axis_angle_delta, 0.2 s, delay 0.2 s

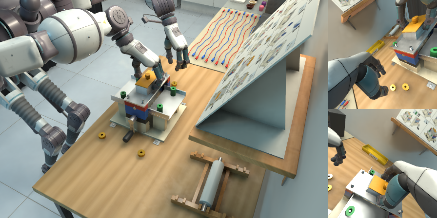R 698 -3 979, 0 0 -100, 100 -1 0, 44, tips 21 27 153, 34 91 154, 9 91 154. L 706 229 925, -1 0 -100, -92 40 1, 39, tips 21 -28 153, 34 -88 155, 9 -87 154. Base. Camera 1121 -715 1607, -32 65 -68, 89 45 1

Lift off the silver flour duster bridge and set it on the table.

right position: 0.0 0.0 2.8; gripper: 2.9; thumb: 0.3 3.0 -0.8; index: -0.2 -1.7 -0.4; middle: -0.1 -1.6 -0.5
left position: 0.0 0.0 0.0; gripper: 3.9; thumb: 0.0 0.1 0.0; index: 0.0 -0.1 0.0; middle: 0.0 0.0 0.0
base: 0.0 0.0 0.0
